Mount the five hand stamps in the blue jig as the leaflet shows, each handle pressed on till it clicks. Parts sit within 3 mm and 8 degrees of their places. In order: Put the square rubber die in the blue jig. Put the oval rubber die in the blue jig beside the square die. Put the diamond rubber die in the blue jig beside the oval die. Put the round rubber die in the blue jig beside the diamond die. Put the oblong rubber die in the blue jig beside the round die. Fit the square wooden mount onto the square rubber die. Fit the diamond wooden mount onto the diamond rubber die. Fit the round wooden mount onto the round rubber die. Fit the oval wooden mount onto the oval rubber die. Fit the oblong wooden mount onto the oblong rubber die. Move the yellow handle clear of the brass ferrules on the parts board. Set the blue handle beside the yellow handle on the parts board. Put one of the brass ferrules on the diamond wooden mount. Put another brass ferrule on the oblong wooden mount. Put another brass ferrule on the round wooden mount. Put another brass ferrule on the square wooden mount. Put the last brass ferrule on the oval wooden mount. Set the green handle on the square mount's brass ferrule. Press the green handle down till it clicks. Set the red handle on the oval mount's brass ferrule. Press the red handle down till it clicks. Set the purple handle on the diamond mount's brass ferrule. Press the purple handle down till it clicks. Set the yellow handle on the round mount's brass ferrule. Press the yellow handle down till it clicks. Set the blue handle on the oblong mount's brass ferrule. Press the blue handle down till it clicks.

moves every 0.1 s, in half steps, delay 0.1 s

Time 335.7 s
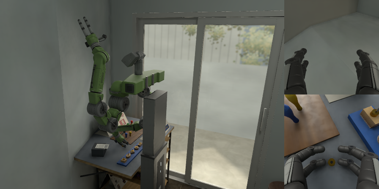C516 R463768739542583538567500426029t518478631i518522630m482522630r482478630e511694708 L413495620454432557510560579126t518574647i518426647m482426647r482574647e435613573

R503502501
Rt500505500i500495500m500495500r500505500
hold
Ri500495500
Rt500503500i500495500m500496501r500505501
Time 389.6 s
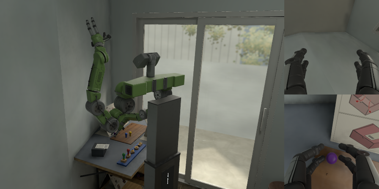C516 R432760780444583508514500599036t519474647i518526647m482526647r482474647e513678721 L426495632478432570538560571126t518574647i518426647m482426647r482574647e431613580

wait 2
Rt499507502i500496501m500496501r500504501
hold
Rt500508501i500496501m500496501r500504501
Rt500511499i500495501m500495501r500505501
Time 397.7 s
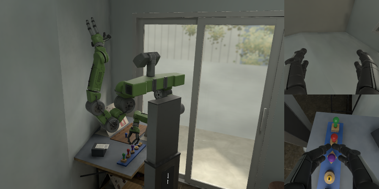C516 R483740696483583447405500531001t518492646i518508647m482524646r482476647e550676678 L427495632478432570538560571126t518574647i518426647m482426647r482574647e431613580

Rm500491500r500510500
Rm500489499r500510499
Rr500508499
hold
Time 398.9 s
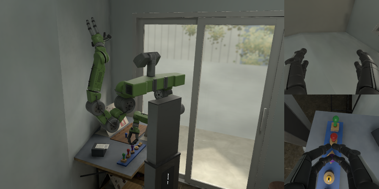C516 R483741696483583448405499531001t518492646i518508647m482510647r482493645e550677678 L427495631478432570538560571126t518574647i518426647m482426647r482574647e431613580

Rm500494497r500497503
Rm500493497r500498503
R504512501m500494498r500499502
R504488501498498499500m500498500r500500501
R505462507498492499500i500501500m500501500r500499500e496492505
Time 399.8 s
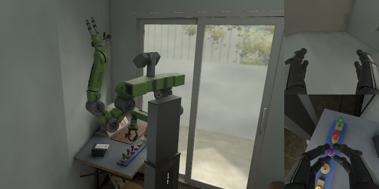C516 R483735703497585447400500506012t518486646i518514647m482514646r482488646e544675684 L427495632478432570538560571126t518574647i518426647m482426647r482574647e431613580

R494504559507438501500
R494504559509440502500e445488542
R497506558509440502500e450484536
R499506560509440502500e454484532
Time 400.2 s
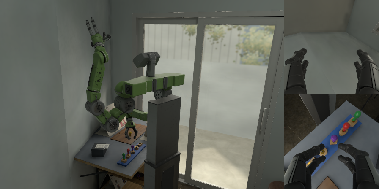C516 R482736716519587455408500462035t518474646i518525647m482526646r482475646e531673694 L426495632477432570538560570126t518574647i518426647m482426647r482574647e431613580

R499506562507438504500e458490527
R497506564506438505500e465494522
R498506567506438505500e469496521
R498508570506440505500e474498517
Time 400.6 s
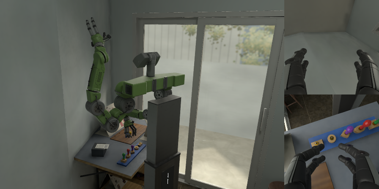C516 R481737730534589470434500425035t518474646i518526647m482526646r482474646e521670701 L426495632477432570538560570126t518574647i518426647m482426647r482574647e431613580

R498508572506440505500
R498508575503438505500
R500510577503438505500
R500512579505438504500
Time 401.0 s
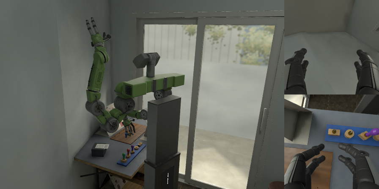C516 R481739746541591488474499404035t518474646i518526647m482526646r482474646e516672706 L426495632477432570538560570126t518574647i518426647m482426647r482574647e431613580

R499512581505438504500
R499512584503438503500
R498512585503438503500e496516517
R496512587503438503500
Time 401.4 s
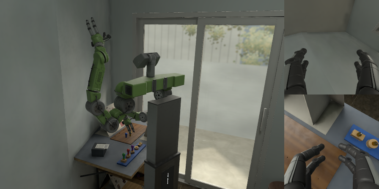C516 R480742764541591507519499402035t518474646i518526647m482526646r482474646e513679709 L426495632477432570538560570126t518574647i518426647m482426647r482574647e431613580

R496514587502438504500
R498518585502442504500
R498522572505454504500
R498522557505466504500
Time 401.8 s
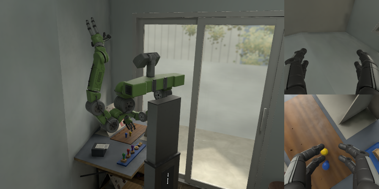C516 R478745783533592521558498418035t518474646i518526647m482526646r482474646e512681715 L426495632477432570538560571126t518574647i518426647m482426647r482574647e431613580

R501514533503482503500
R501506511
hold
hold
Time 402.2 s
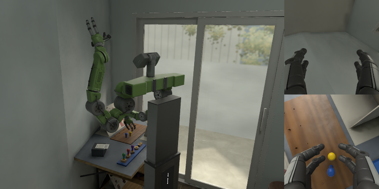C516 R478748789530592526566499425035t518474646i518526647m482526646r482474646e512681717 L426495633478432570538560571126t518574647i518426647m482426647r482574647e431613580

R501514498500498503500
R500532497
R500542497
R498540499502500501500
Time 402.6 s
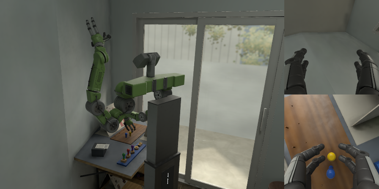C516 R477752788529592526567500426035t518474646i518526647m482526646r482474646e512682717 L427495632478432570538560571126t518574647i518426647m482426647r482574647e431613580

R500538500
R503534500
R503520500
hold
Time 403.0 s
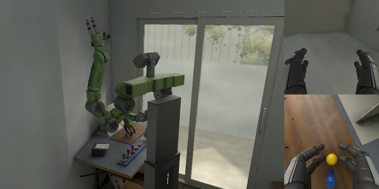C516 R477760788529592526567500426035t518474646i518526647m482526646r482474646e511683718 L426495633478432570538560571126t518574647i518426647m482426647r482574647e431613580

hold
hold
Rt500509500i500494500m500495501r500505501
R501500498t500506502i500496501m500496501r500504501
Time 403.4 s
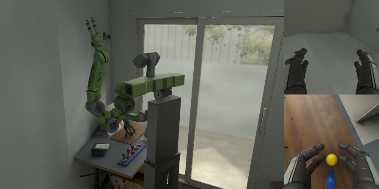C516 R477760788529592527567501426035t518475646i518526647m482526646r482474646e511683718 L426495632478432570538560571126t518574647i518426647m482426647r482574647e431613580

Rt500507502i500496501m500496501r500504501
Rt500509500i500496501m500496501r500504501
R503498500t500511499i500495501m500496501r500505501
Ri500494500m500495500r500505500
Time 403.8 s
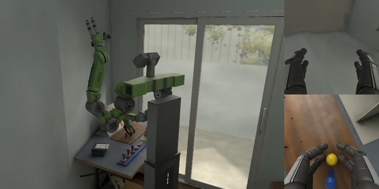C516 R477761788529592527567501426018t518486648i518520648m482521648r482479648e511683718 L426495632478432570538560571126t518574647i518426647m482426647r482574647e431613580

Rt500504499i500493499m500494499r500507499
Ri500493499m500493499r500507499
Ri500493499m500494500r500507499
Ri500495499m500494500r500507499
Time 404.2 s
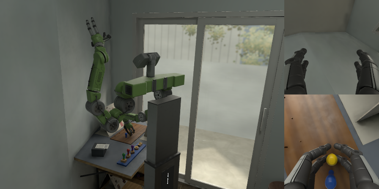C516 R477760788529592527567501426004t518492647i518512647m482515648r482486648e511683718 L426495632478432570538560571126t518574647i518426647m482426647r482574647e431613580

Rm500494499r500507498
Rm500492498r500508498
R503494500i500499500r500509497
R504470498r500510497
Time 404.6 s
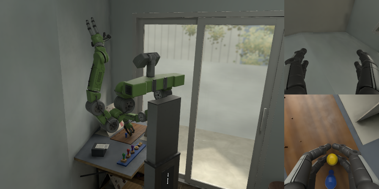C516 R477760788529592527567501426001t518492646i518509647m482514649r482487648e511683718 L426495632478432570538560571126t518574647i518426647m482426647r482574647e431613580

R506446490r500510496
R514440454r500510496
R524450415
R532470390
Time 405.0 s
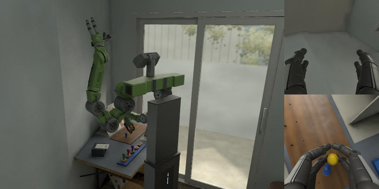C516 R478750782528592527567501426000t518492646i518508647m482515649r482488648e515684713 L426495633478432570538560571126t518574647i518426647m482426647r482574647e431613580

R534486378
R534496376
R532498377
R534500378
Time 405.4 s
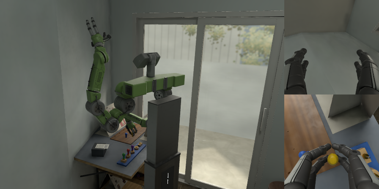C516 R485747757528592528567502426000t518492646i518508647m482515649r482489648e528690696 L427495632478432570538560571126t518574647i518426647m482426647r482574647e431613580

R535500377496502499500e566504446
R535498377e566500454
R534498384
R529498406
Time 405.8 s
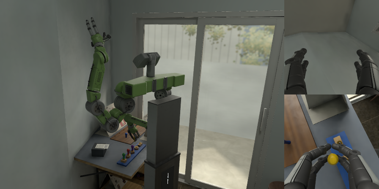C516 R491746731528592527567502426000t518492646i518508647m482515649r482489648e543691683 L426495632478432570538560571126t518574647i518426647m482426647r482574647e431613580

R521500430
R511500462
hold
hold
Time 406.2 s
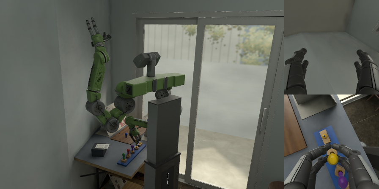C516 R495746718528592527567501426000t518492646i518508647m482515649r482489648e551688680 L427495632478432570538560571126t518574647i518426647m482426647r482574647e431613580

R502500501498500499500
R503500500
hold
R503504503
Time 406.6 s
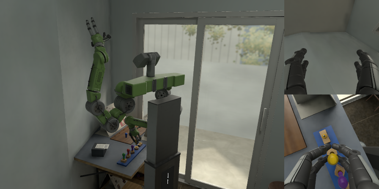C516 R495746719529592526567500426000t518492646i518508647m482515649r482489648e551688680 L426495632478432570538560571126t518574647i518426647m482426647r482574647e431613580

R502506504498500499500
R502504504
hold
hold
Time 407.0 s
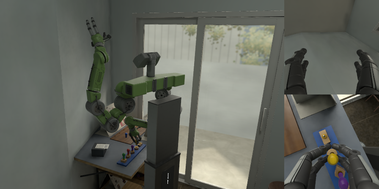C516 R495747719529592526567499426000t518492646i518508647m482515649r482489648e550689680 L427495632478432570538560571126t518574647i518426647m482426647r482574647e431613580

hold
R503504500502500501500
R503508500
R503510500
R503510500
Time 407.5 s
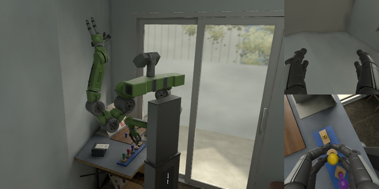C516 R495748719529592526567500426000t518492646i518508647m482515649r482489648e550689680 L427495632478432570538560571126t518574647i518426647m482426647r482574647e431613580

hold
R502502501
hold
hold
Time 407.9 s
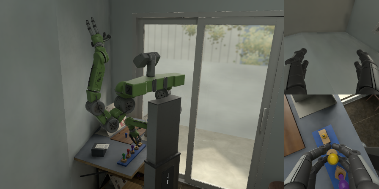C516 R495749719529592526567500426000t518492646i518508647m482515649r482489647e550689680 L426495632478432570538560571126t518574647i518426647m482426647r482574647e431613580

R503504500
R503508500
R502510501
R502510501
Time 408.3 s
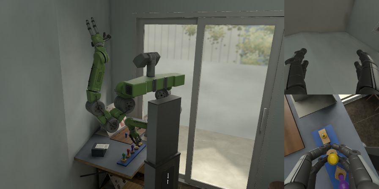C516 R495750719529592526567500426000t518492646i518508647m482515649r482489647e550690680 L427495632478432570538560571126t518574647i518426647m482426647r482574647e431613580

hold
R503502500
hold
hold
